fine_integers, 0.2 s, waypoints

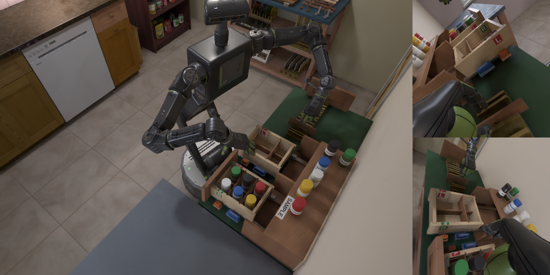R 409 -257 264, 0 0 -100, 48 88 0, 96, tips 15 -12 123, 21 106 124, 4 106 125, -13 107 122, -28 104 102. L 433 254 99, -1 -1 -100, -21 98 0, 26, tips 14 -26 124, 24 -67 126, 6 -67 125, -10 -40 66, -21 -39 60. Base. Camera 823 -783 1213, -46 40 -79, 66 75 -1
40853,-25733,26417,-7730,-30406,-52,9600,1494,-1205,12306,2111,10566,12424,394,10633,12532,-1255,10669,12162,-2816,10436,10223,43324,25439,9935,3296,-31165,69,2572,1443,-2648,12416,2394,-6706,12556,637,-6732,12527,-980,-4010,6616,-2146,-3913,5961,0,0,0

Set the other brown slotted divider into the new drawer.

40833,-25721,26435,-7730,-30406,-52,9600,1492,-1200,12307,2112,10562,12425,393,10631,12533,-1256,10666,12164,-2816,10434,10224,43291,25425,9845,3288,-31170,68,2574,1458,-2643,12464,2398,-6711,12555,671,-6775,12574,-983,-4017,6577,-2126,-3914,5965,2,-4,0
